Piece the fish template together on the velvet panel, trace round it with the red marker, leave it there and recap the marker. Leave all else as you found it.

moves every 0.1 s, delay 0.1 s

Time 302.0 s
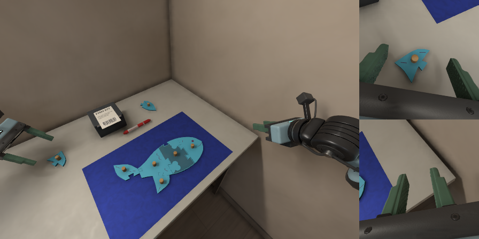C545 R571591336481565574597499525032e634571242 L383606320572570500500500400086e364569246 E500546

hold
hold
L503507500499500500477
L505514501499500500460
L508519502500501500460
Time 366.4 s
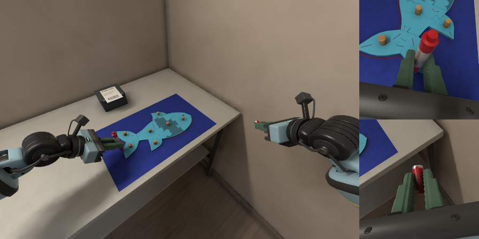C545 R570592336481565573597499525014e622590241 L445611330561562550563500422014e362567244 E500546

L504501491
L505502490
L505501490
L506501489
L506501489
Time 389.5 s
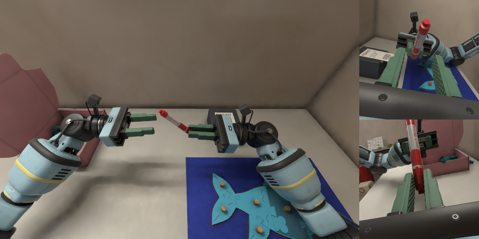C545 R506580319400492501501499600014e593606253 L483572320600491499499500400040e391596256 E500546

hold
hold
hold
hold
Le495495502
hold
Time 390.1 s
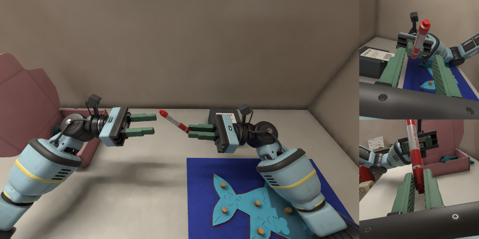C545 R506580319400492501501499600014e593606253 L483572320600491499499500400040e390596256 E500546

Le495495501
hold
hold
hold
Re507495502
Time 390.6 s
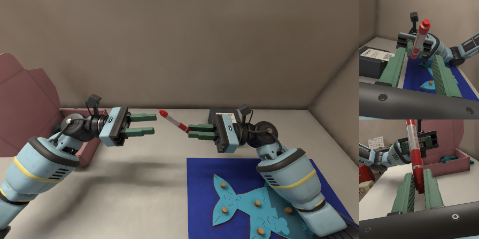C545 R506580319400492501501499600014e593606253 L483572320600490499499500400040e389594257 E500546

Re518488506
Re524482509
R500500500e524480509
Re521479509
Re519480509
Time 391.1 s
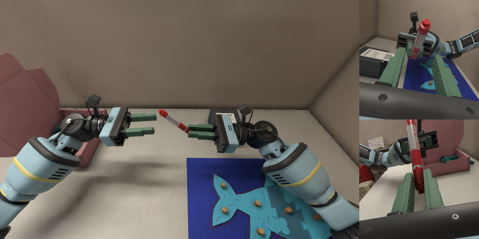C545 R506580320400492501501499600014e604597257 L483572320600491499499500400040e389594257 E500546

Re518479510
Re515480509
hold
hold
hold
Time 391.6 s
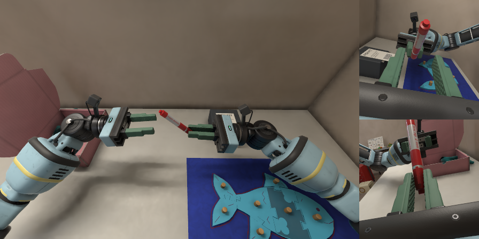C545 R506580320400492501501499600014e610590260 L483572320600491499499500400040e389595257 E500546

hold
R509503499500500497500 L497501501499497501500
R520507498500500494500 L493503503498494503500
R533511496500500491500e527481490 L487505506496491505500
R543514495499500488500 L483506507495488507500
R549515495499500487500 L481508508494486508500
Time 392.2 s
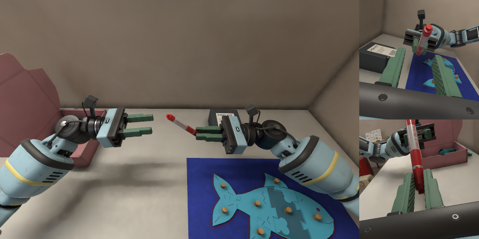C545 R516583318400502501501499600014e620583256 L479574322599496509509496401040e382591253 E500546

R550515496500500486500 L481508508494486508500
R549516495500500486500 L481508508494486507500
R550516495500500486500 L480508508494485507500
R550516495500500487500 L480509507494486508500
R550515496499500486500 L480508507495486508500
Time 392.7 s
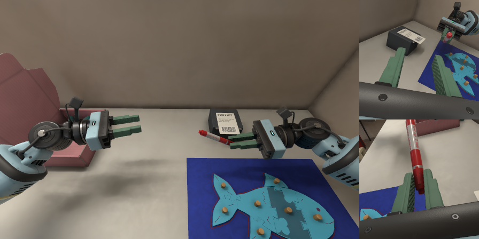C545 R544592315404528501501500600014e633570246 L468578327593513535536489408040e369579246 E500546

R550516495499500486500 L480508508494486508500
R550516495500500486500 L479508508494486508500
R551516495500501486500e512478485 L478508507494486507500
R550516495499501486500e510479488 L479509506494486507500
R550515496499500486500 L479509506494486508500
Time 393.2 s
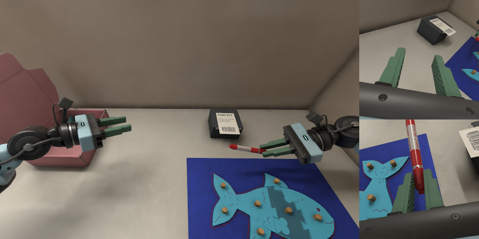C545 R571600312414551502503501600014e640558238 L457582330578530555560487421040e361564243 E500546

R548516498500500487500 L478508507494485508500e496492495
R535517506500500489500 L478508507494485507500
R521519514500500492500 L477508507494485508500
R504518521500500495500 L477509506494486508500
R493515524 L477508506494486508500
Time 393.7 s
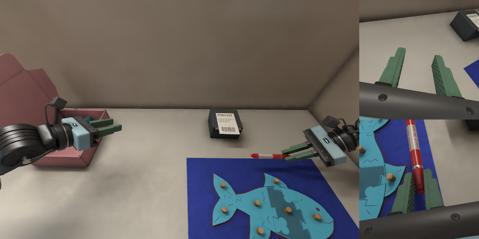C545 R589610317426567502503501600014e639559240 L444588334553549569582490444040e360563241 E500546

R488514524 L477507506494485508500
R487513524 L478507506494485508500
R487512524 L478507505495486507500
R487512522 L479507504495487507500
R490509517 L484505503496490506500
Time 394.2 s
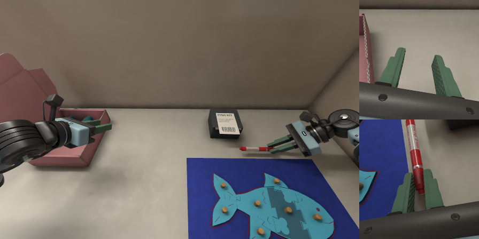C545 R583617328426567501502501600014e631567253 L433591337529561574594497465040e361565243 E500546

R494506510 L490503502497493504500
R498502505 L495502501
hold
hold
R500500500
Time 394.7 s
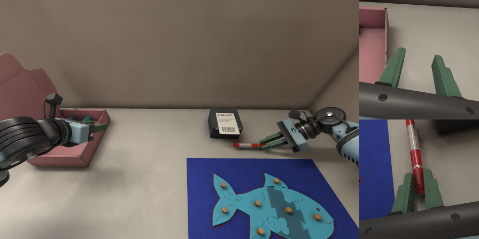C545 R581619332426568502503500600014e629569256 L429592337520565574596501473040e362566244 E500546

hold
R500502500
R500504500
R500506500
R500507500
R500506500
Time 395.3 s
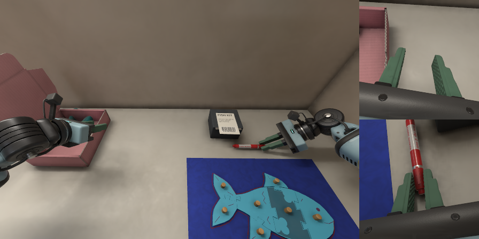C545 R581621332426568502503500600014e628570256 L429592337520565574596501473040e362566244 E500546

R500504501
R500502500499500500500
R500501500
hold
hold
R500501500500500499522
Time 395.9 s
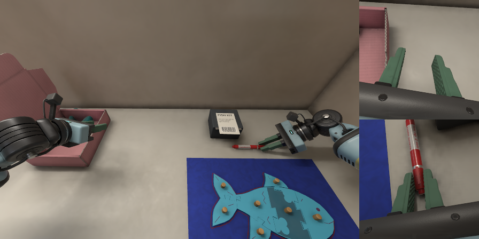C545 R581622332426567501503501600014e628570256 L429592337520565574596501473040e362566244 E500546

hold
hold
hold
R499498501
R499494500
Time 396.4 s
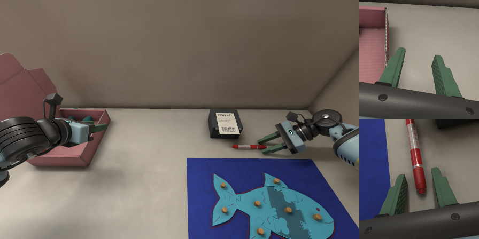C545 R581622332427568501503501600036e628570256 L429592337520565574596501473040e362566244 E500546

R501487500
R504480500
R508474498
R513470493
R511470483500500500511
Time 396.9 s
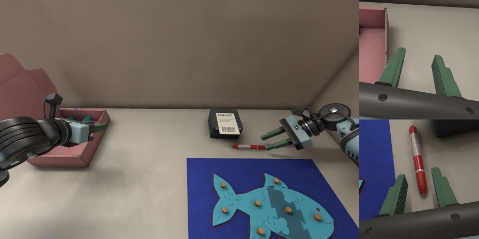C545 R584612332427568501503501600036e631565254 L429592337520564574596501473040e362566244 E500546

R502473469
R494478459500500501510
R491481457
R491484463500500500504
R493489473
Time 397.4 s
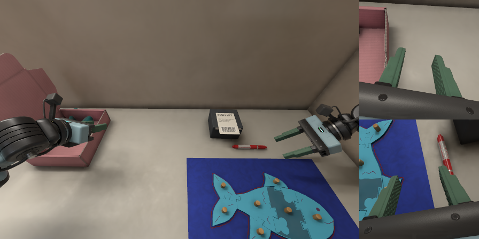C545 R583599314427568502503501600060e641554237 L429592338520564574596501473040e362566244 E500546

R495494485
R498498494
hold
hold
hold
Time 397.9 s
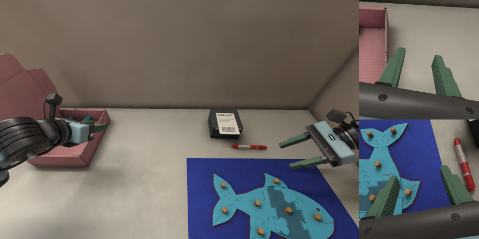C545 R581597308427568502503501600060e643551233 L429592337520565574596501473040e362566244 E500546

hold
hold
hold
hold
hold
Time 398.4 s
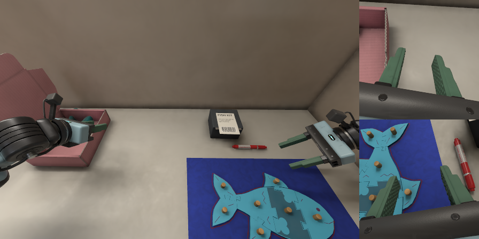C545 R581597308427568502503501600060e643551233 L429592337520565574596501473040e362566244 E500546

hold
hold
hold
hold
hold
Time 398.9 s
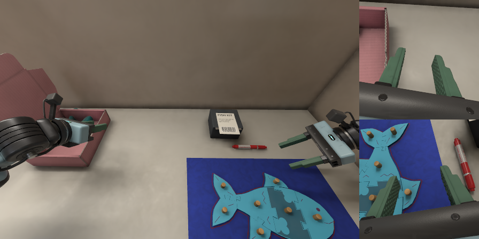C545 R581597308427568502503501600060e643551233 L429592337520565574596501473040e362566244 E500546

done
